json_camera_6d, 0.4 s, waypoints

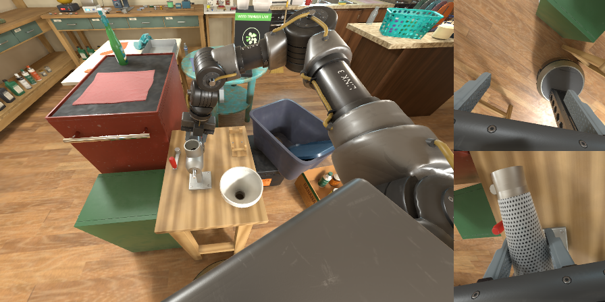R -122 -32 637, -26 65 71, 96 10 26, 46. L -565 167 191, 0 65 76, 88 -36 31, 110. Base. Head -28 50. Camera 606, 0 -65 -76
{"right": {"position": [-0.122, -0.032, 0.637], "rotation": [-0.097, -0.754, 0.650, 0.960, 0.100, 0.260], "gripper": 0.046}, "left": {"position": [-0.565, 0.167, 0.191], "rotation": [-0.475, -0.669, 0.571, 0.880, -0.361, 0.310], "gripper": 0.110}, "base": [0.000, 0.000, 0.000], "head": [-0.495, 0.865]}

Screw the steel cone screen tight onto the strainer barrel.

{"right": {"position": [-0.114, -0.032, 0.637], "rotation": [-0.097, -0.757, 0.646, 0.975, -0.201, -0.089], "gripper": 0.036}, "left": {"position": [-0.566, 0.167, 0.191], "rotation": [-0.475, -0.670, 0.571, 0.880, -0.361, 0.308], "gripper": 0.110}, "base": [0.000, 0.000, -0.002], "head": [-0.494, 0.865]}
